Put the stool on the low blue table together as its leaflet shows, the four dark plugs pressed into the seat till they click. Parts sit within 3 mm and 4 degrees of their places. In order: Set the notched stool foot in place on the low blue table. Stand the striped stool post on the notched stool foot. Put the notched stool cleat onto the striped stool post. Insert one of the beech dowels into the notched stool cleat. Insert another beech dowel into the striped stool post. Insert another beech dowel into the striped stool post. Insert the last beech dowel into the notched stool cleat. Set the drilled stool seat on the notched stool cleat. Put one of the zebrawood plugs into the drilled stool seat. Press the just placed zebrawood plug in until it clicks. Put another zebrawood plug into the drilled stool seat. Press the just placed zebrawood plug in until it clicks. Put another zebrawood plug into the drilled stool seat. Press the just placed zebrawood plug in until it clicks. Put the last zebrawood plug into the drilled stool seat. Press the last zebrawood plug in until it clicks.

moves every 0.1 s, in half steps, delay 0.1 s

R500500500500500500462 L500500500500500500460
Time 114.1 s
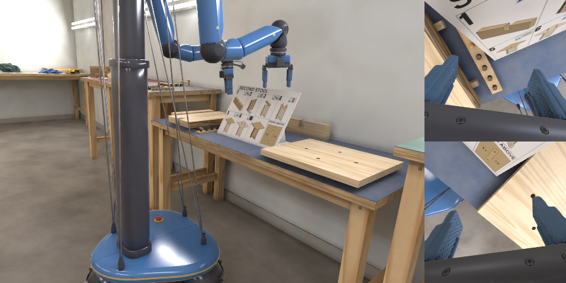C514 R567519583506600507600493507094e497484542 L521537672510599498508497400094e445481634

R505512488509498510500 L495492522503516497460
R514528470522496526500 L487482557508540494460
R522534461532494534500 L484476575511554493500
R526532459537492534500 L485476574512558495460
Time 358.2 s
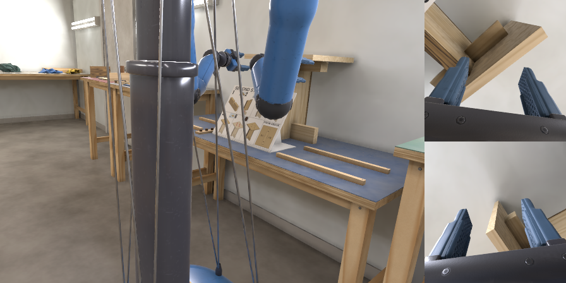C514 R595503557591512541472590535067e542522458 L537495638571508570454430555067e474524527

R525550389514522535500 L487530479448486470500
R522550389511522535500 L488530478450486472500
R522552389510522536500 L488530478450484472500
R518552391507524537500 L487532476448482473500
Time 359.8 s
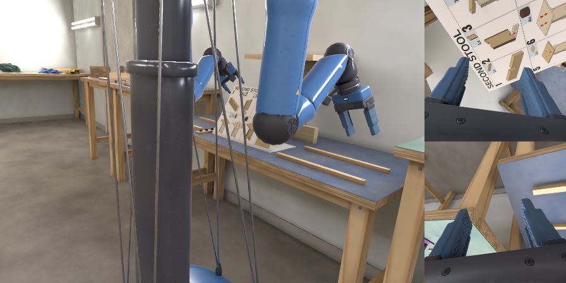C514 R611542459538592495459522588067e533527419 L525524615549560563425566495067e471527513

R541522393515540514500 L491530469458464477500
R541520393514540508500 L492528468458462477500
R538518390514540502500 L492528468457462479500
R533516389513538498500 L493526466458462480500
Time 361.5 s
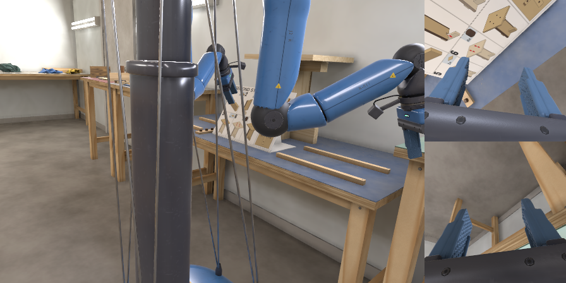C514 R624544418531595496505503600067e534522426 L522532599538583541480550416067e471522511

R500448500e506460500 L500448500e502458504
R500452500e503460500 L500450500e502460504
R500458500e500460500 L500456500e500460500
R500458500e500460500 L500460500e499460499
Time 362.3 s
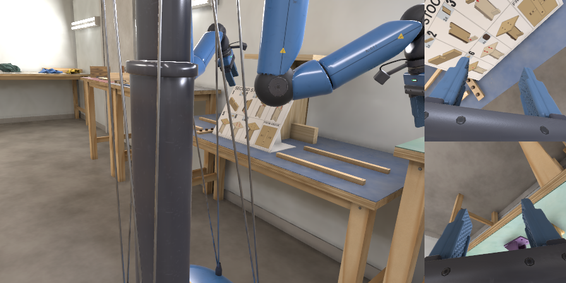C514 R624524418531595496505503600067e535504426 L522512599538583541480550416067e471504512

R500458500e500460500 L500458500e499460499
R499462499e497460500 L500460500e499460499
R499460499e497460500 L500460500e499460499
R500458500e500460500 L500460500e499460499
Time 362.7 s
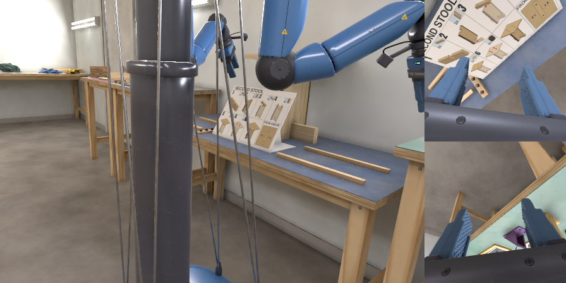C514 R624515418531595496505503600067e534495426 L522503599538583541480550416067e471495512

R500460500e500460500 L500462500e498460496
R500470500e494460500 L500468500e497460494
R500482500e493468502 L500480500e496470493
R500492500
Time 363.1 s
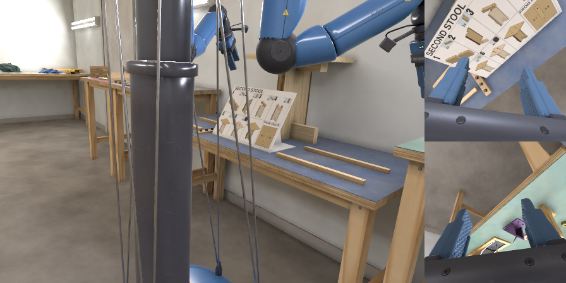C514 R624508418531595496505503600067e534486426 L522497599539583541480550416067e471486511

hold
hold
hold
hold
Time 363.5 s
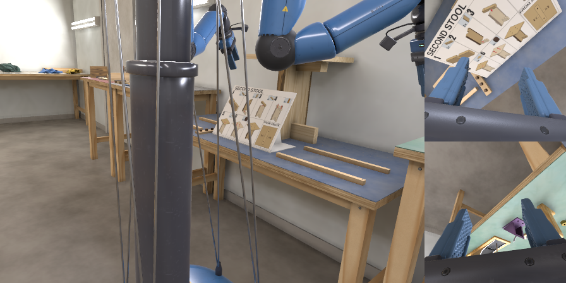C514 R624508418531595496505503600067e534486426 L522497599538583541480550416067e471486511

hold
B501503499
B503509498
B506516496
B508521494
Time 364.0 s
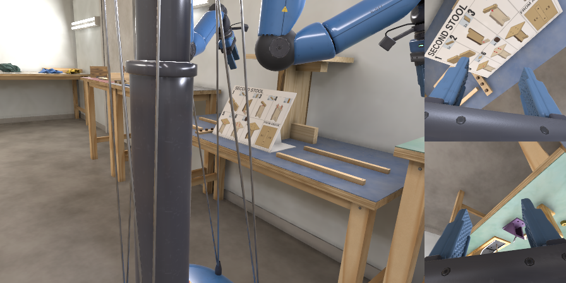C514 R623509419530595496506502600067e532486430 L522496600539583541480551416067e469486515

B510527493
L497502506 B512533492
B514538491
B515542489
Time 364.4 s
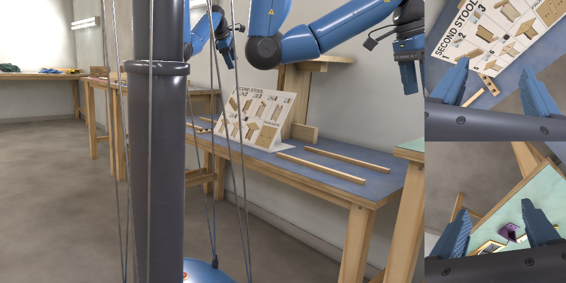C514 R616508429530595495508503600067e525486442 L520496613540583540478550417067e465486529

B517546488
B519550487
B521554486
B522558485
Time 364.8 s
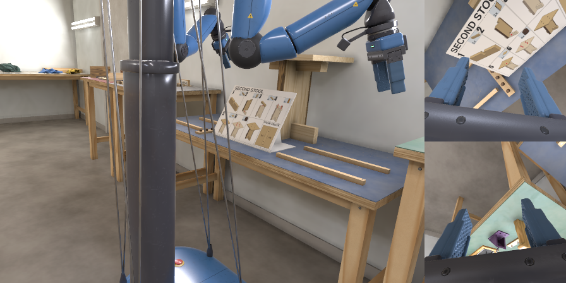C514 R607508445530595494512503599067e516486463 L517496632541583538475551418067e459486552

B523561484
B524563484
B524564483
B525565483
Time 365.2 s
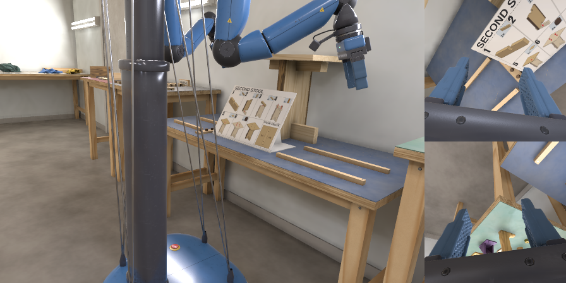C514 R595508467530595492517503599067e505486489 L515496658543583536471550419067e453486581

R500500500 B525566483
B525567483
B525567483
B525565483
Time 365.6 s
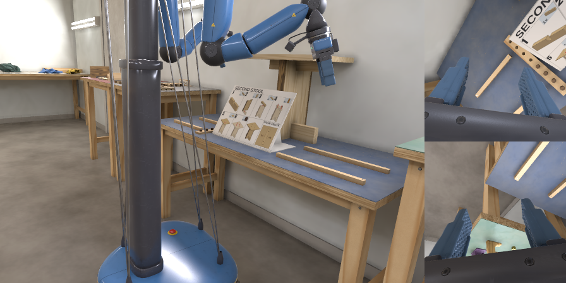C514 R584508491529595491522503598067e495486518 L514496686545583534466550420067e448486612

B524564483
B523561484
B522559485
B521556486
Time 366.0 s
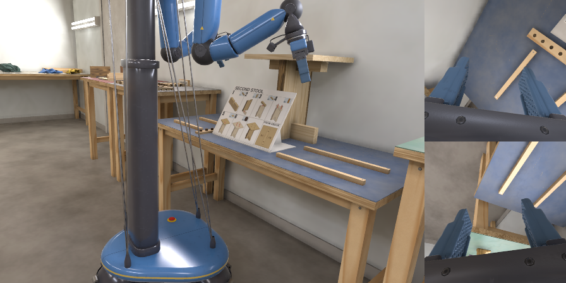C514 R574508514529595489527503596067e487486545 L515497713546583531462550422067e445486642

B520553486
B519549487
B517545489
B514540490
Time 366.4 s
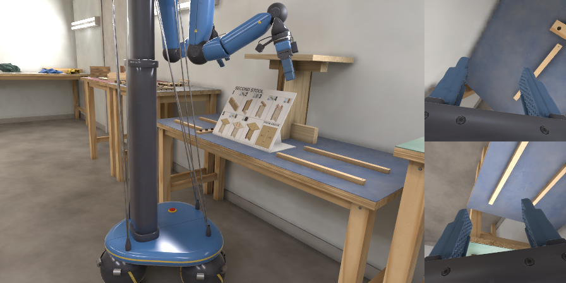C514 R567508534529595488531503595067e482486567 L516497734548583529459550424067e443486665

B513535491
B511529492
B509524494
B506518495
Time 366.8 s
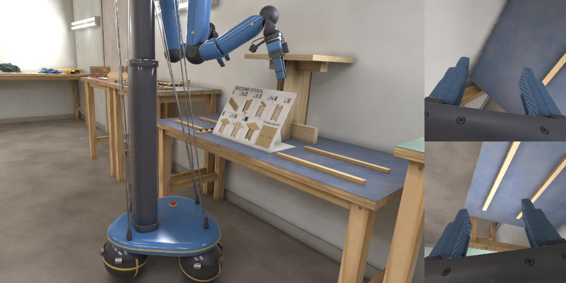C514 R563508546528595487533503594067e479486580 L518497748548583528457550425067e443486680

B505512497
B502506498
hold
hold
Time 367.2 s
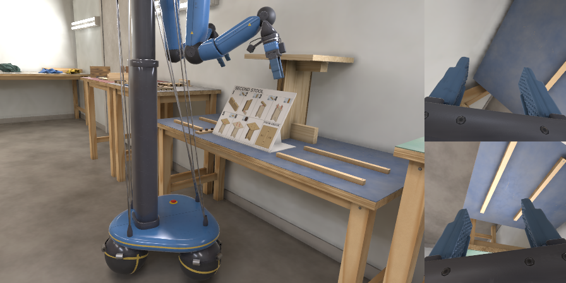C514 R562508550528595487534503594067e478486584 L518497752549583527456550425067e443486683

hold
hold
hold
hold
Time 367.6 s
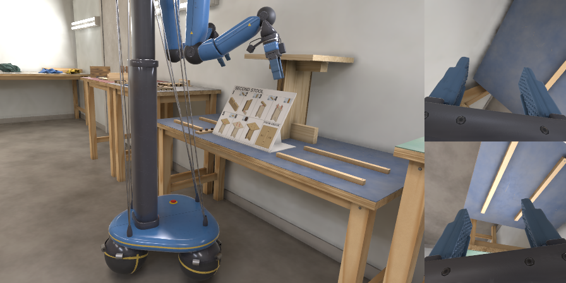C514 R562508549528595487534503594067e478486584 L518496751549583528456550425067e443486683

L499538466492506503461
L496576427482512505500
L491588413479512505500
L489586414479512505500
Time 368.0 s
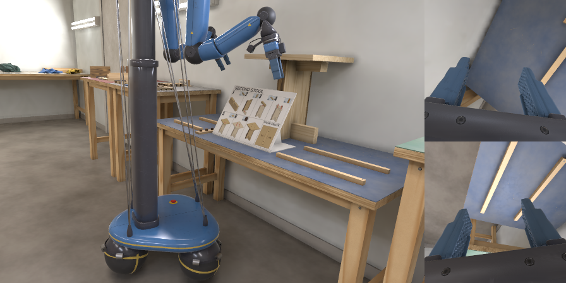C514 R562508550528595487534503594067e478486584 L518508742548586518451543424052e437486677

L485586417479514505500
L482586418478514505500
L482586418476512504500
L484586419477510502500
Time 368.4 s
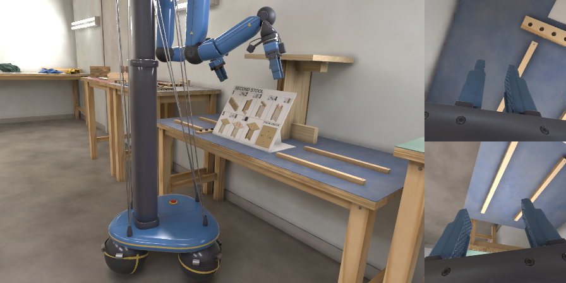C514 R562508549528595487534503594067e478486584 L515527723545589499442528423028e429486669

L485584417479510498500
L486582415478510496500
L489580414476506495500
L491580418475504492500
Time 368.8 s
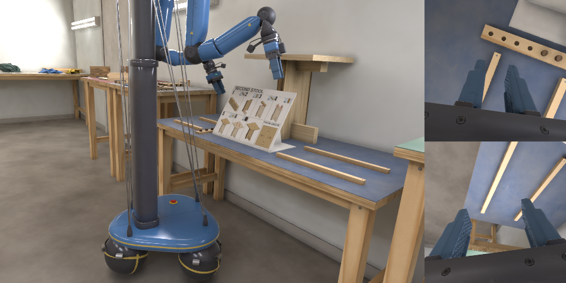C514 R562508549528595487534503594067e478486584 L512546704546587480437515424028e423484665

L490580417475500492500
L487578418475496492500
L484574423477494493500
L486572433482492496500
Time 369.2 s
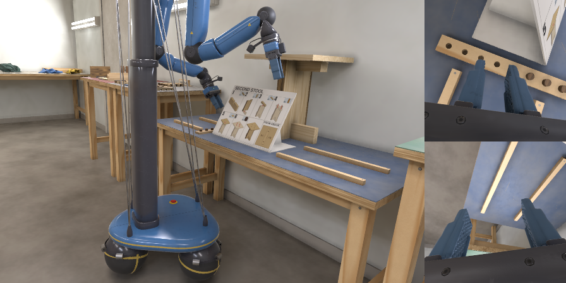C514 R562508549528595487534503594067e478486584 L509564686551579464438504422028e420484665

L497566456490494497500
L511556478
L512542493498500499500
L505530498
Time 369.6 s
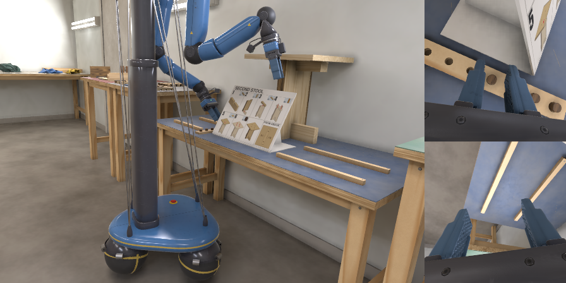C514 R562508549528595487534503594067e478486584 L509578677553575461441500419028e424485669

L500514500
hold
hold
hold
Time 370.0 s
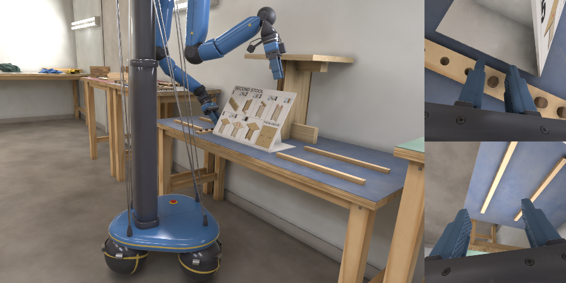C514 R562508549528595487534503594067e478486584 L510581677553575461441500419028e425485670

L500508500
L500516500
L500518500501500503500
L499518497501500503472
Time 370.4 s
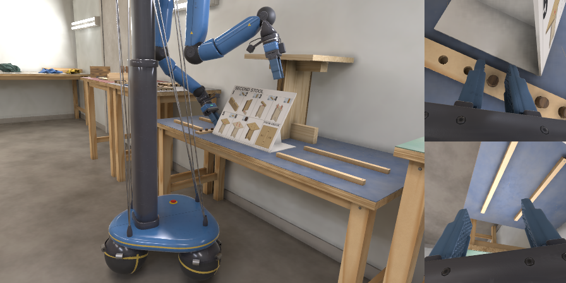C514 R562508549528595487534503594067e478486584 L509583677553575461441500419028e427486671

hold
hold
hold
hold
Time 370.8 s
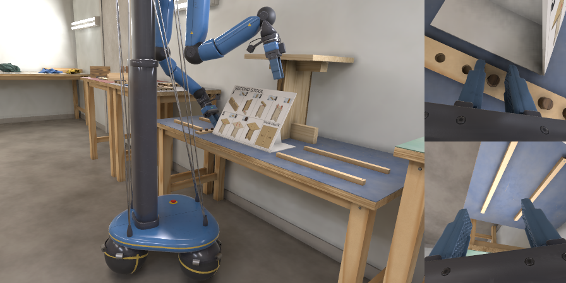C514 R562508549528595487534503594067e478486584 L509585677552576461441499419020e427486672

hold
L500498500
L500482500
L499462502
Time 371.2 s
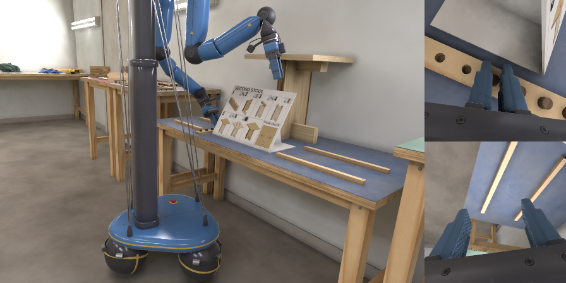C514 R562508549528595487534503594067e478486584 L509584677552576461441499419014e426485671

L493448505
L490440511
L508430524502500496500
L531422537504502493500
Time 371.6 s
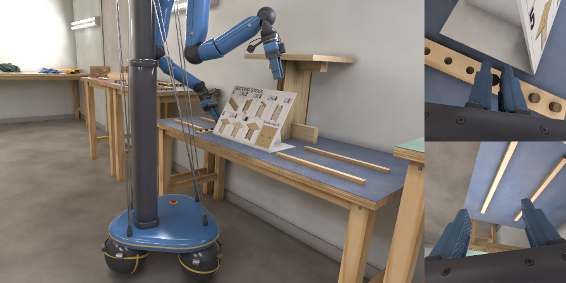C514 R562508549528595487534503594067e478486584 L508572679552576461441500419014e420484666

L550418547505502489500
L561416552506500487500
L563412553508502488500
L559408552507502490500
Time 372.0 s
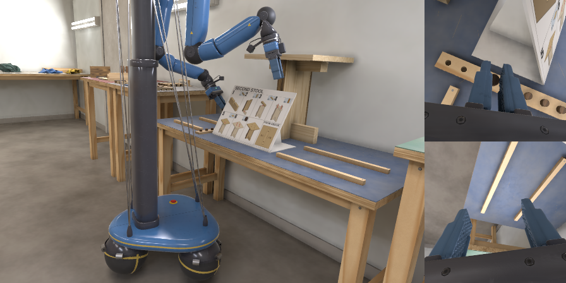C514 R562508549528595487534503594067e478486584 L518556688558573464441507420014e422484667

L555406547507502490500
L551404545507502490500
L549402542506504492500
L549398537506504492500
